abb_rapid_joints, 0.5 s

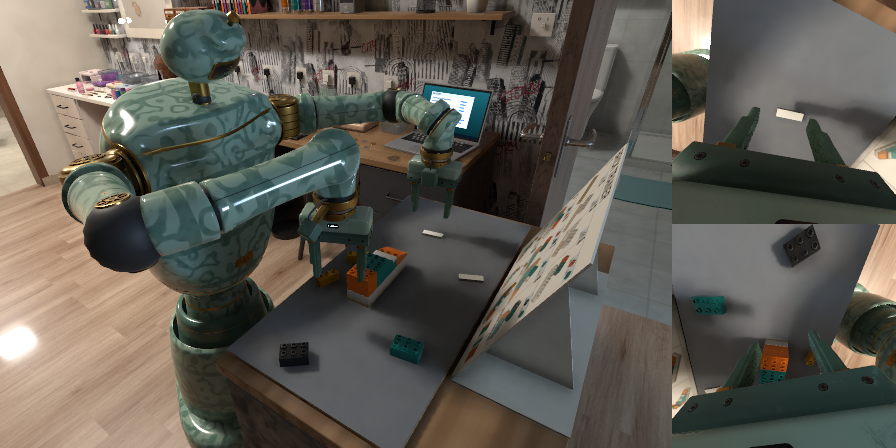R joints 114 24 -89 96 -119 115 102, 514 -75 113, -1 0 -100, -92 -39 0, 66. L joints 103 53 -82 102 132 -120 7, 527 278 73, -1 0 -100, 99 13 -1, 66. Torso joints 209. Base. Camera 856 -522 544, -52 68 -51, 81 59 -5
T_ROB_R: MoveAbsJ [113.9,23.7,-88.8,95.9,-118.8,115.4,101.5], vmax, fine, tool0;
T_ROB_R: g_MoveTo 66.1;
T_ROB_L: MoveAbsJ [103.2,53.2,-82.1,102.0,132.5,-120.3,7.3], vmax, fine, tool0;
T_ROB_L: g_MoveTo 65.6;
Set_torso [208.9];
Set_base [0.0,0.0,0.0];

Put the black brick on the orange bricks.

T_ROB_R: MoveAbsJ [112.5,42.9,-93.9,106.3,-118.9,109.9,79.4], vmax, fine, tool0;
T_ROB_L: MoveAbsJ [103.2,53.2,-82.1,101.9,132.4,-120.3,7.2], vmax, fine, tool0;
Set_base [0.2,-0.2,0.0];
